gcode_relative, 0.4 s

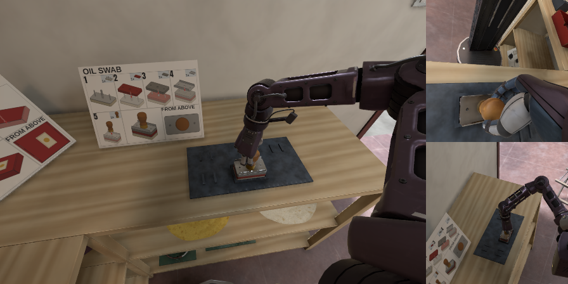R 437 -248 109, 26 -32 -91, -57 71 -42, 35, tips 13 15 104, 20 62 105, 5 62 105, -8 36 47, -18 35 43. Camera 128 -26 542, 66 -20 -72, -29 -96 0

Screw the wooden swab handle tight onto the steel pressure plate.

G91 G1 X0.9 Y0.3 Z-0.2 A-0.1 B0.3 C-47.7 S20.0
